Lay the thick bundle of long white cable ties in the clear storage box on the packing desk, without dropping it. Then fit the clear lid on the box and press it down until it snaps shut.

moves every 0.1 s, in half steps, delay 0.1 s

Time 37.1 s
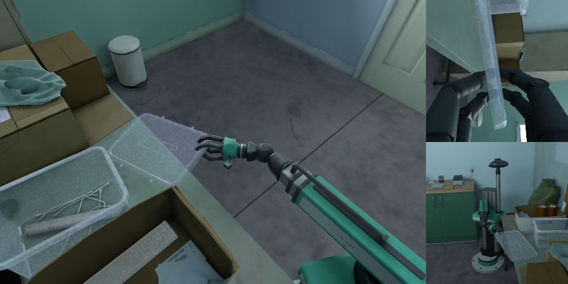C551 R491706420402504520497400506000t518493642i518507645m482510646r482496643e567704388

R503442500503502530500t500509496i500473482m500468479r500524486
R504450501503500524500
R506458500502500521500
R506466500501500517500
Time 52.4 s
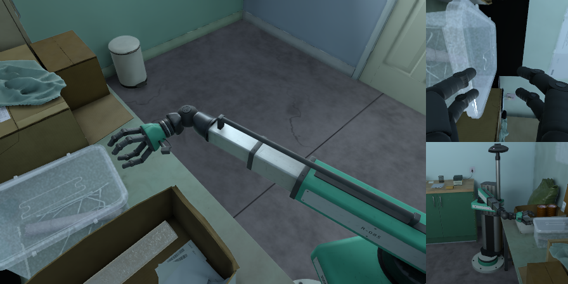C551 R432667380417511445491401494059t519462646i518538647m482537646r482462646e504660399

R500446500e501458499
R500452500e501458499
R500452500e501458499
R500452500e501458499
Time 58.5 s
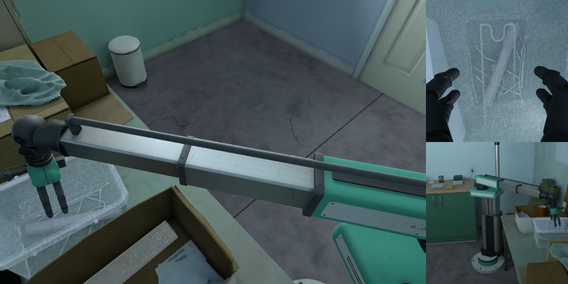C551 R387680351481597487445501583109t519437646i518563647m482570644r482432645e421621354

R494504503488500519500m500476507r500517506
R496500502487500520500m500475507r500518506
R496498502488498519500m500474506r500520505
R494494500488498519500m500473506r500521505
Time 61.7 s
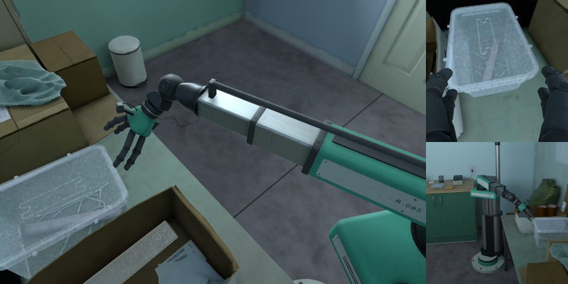C551 R436662384429564470461500592126t519427646i518574647m482574647r482426647e501622389

R541500526500504500500
R529500518500504500500
R515500511
hold
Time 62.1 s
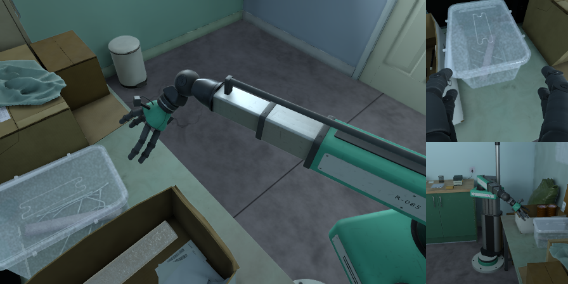C551 R443661389428564472464500593126t519427646i518574647m482574647r482426647e508622392

hold
hold
hold
hold
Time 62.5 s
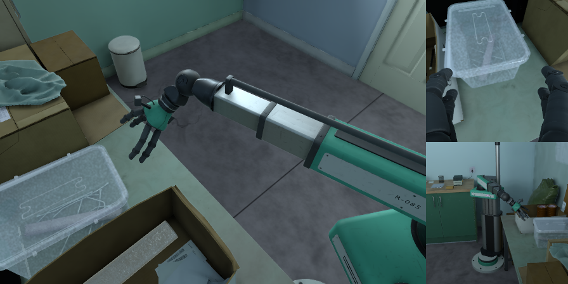C551 R443662389429564472464500593126t519427646i518574647m482574647r482426647e508622392

hold
hold
hold
hold
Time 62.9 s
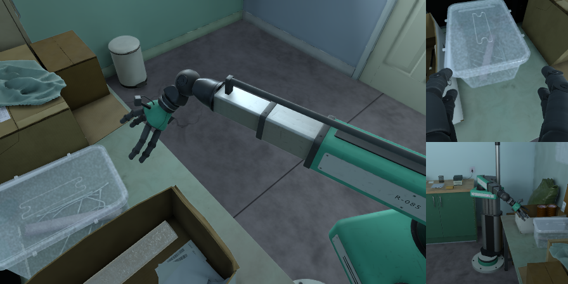C551 R443662389429564472464500593126t519427646i518574647m482574647r482426647e508622392

done
